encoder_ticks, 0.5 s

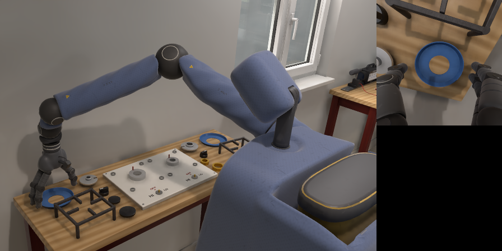R joints 114 -11 -124 72 -58 33 71, 814 258 22, 0 1 -100, -26 97 1, 150, tips 0 -87 177, 15 86 178, -15 86 178. Torso joints 623. Base. Camera -396 716 871, 67 -62 -41, -66 -75 6
3344,1917,633,2870,1387,2426,2859,150,0,-87,177,15,86,178,-15,86,178,623,0,0,2048

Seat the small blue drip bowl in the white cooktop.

3322,1920,642,2867,1377,2404,2852,150,0,-87,176,15,86,178,-15,86,178,623,0,0,2048
